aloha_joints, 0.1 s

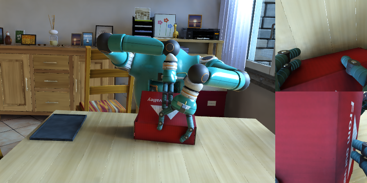R joints 140 40 -85 93 -82 85 -98, 521 33 116, 22 0 -98, 98 2 22, 92, tips 0 -47 145, 12 62 143, -12 61 144. L joints 112 46 -58 67 -85 87 -52, 644 59 52, 2 -33 -94, -14 -94 33, 74, tips 0 46 146, 12 -45 146, -12 -45 146. Torso joints 310. Base. Camera 1553 61 422, -96 -14 -24, -15 99 3
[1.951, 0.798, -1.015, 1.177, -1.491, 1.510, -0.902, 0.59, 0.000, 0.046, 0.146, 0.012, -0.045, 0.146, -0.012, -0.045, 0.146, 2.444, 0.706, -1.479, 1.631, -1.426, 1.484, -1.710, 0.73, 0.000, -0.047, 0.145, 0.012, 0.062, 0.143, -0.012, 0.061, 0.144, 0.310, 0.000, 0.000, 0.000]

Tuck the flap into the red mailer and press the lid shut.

[1.951, 0.800, -1.014, 1.183, -1.490, 1.511, -0.906, 0.59, 0.000, 0.046, 0.146, 0.012, -0.045, 0.146, -0.012, -0.045, 0.146, 2.446, 0.692, -1.469, 1.575, -1.380, 1.523, -1.756, 0.75, 0.000, -0.049, 0.145, 0.012, 0.064, 0.143, -0.012, 0.063, 0.144, 0.309, 0.000, 0.000, 0.000]
